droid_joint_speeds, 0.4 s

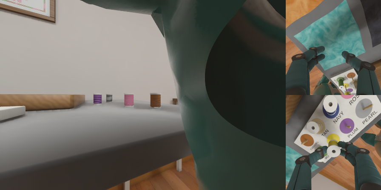R joints 155 15 -77 75 -64 94 65, 378 188 92, -1 0 -100, -87 -49 1, 23, tips 0 -22 145, 12 19 146, -12 19 146. L joints 129 92 -68 74 -81 113 -36, 549 456 121, 1 -1 -100, 63 -77 1, 43, tips 0 31 145, 12 -30 146, -12 -30 147. Torso joints 241. Base. Head -43 0. Camera 150 -61 38, 74 -68 0, -68 -74 0

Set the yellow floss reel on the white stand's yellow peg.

[-0.03, 0.00, -0.02, 0.04, -0.02, -0.04, 0.03, 0.93, 0.000, 0.000, 0.000, 0.000, 0.000, 0.000, 0.000, 0.000, 0.000, 0.00, 0.00, 0.00, 0.00, 0.00, 0.00, 0.00, 0.65, 0.000, 0.000, 0.000, 0.000, 0.000, 0.000, 0.000, 0.000, 0.000, 0.000, 0.000, 0.000, 0.000, 0.00, 0.00]
